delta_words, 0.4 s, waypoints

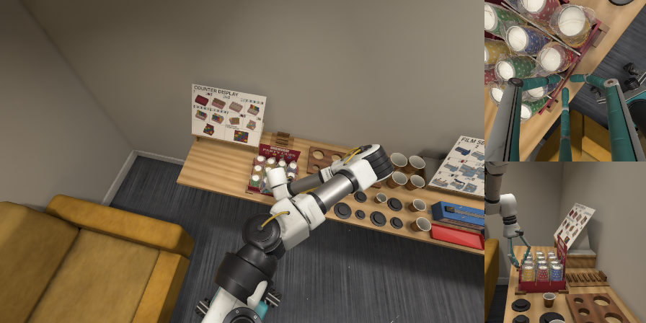R 154 1138 481, 4 98 22, -22 22 -95, 22, tips 0 -17 199, 15 9 199, -15 9 200. Base. Head -59 60. Camera 1217, 0 86 50, 100 0 0

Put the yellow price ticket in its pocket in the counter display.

R up 79 away 10 tipnear 14 cw 2 tipleft 3 open 1t500500500i500501500m501500500 B500500500
